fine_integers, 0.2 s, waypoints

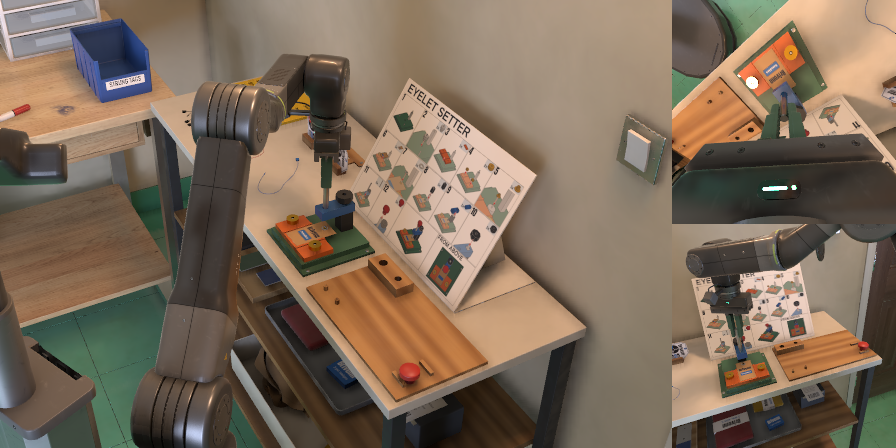R 663 220 153, -2 1 -100, 80 60 -1, 11. Base. Camera -493 -709 1136, 63 50 -59, 62 -79 0
66324,22043,15254,-13944,-27870,57,1101,0,0,0

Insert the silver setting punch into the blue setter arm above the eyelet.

66224,22058,11973,-13948,-27875,72,0,8,16,0
